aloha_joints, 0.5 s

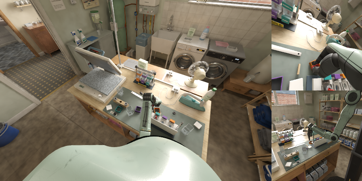R joints -23 10 99 -24 -87 45, 586 147 125, -9 3 -100, 90 -43 -9, 0, tips 19 42 148, 22 66 150, 8 54 76, -13 51 67. Torso joints 830. Base. Camera 95 40 944, 54 33 -78, 53 -85 0
[-0.407, 0.177, 1.724, -0.412, -1.527, 0.792, 0.00, 0.019, 0.042, 0.148, 0.022, 0.066, 0.150, 0.008, 0.054, 0.076, -0.013, 0.051, 0.067, 0.830, 0.000, 0.000, 0.000]

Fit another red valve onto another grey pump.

[-0.644, 0.238, 1.665, -0.357, -1.568, 0.779, 0.00, 0.022, 0.056, 0.144, 0.024, 0.051, 0.145, 0.008, 0.053, 0.077, -0.013, 0.052, 0.067, 0.830, 0.000, 0.000, 0.000]
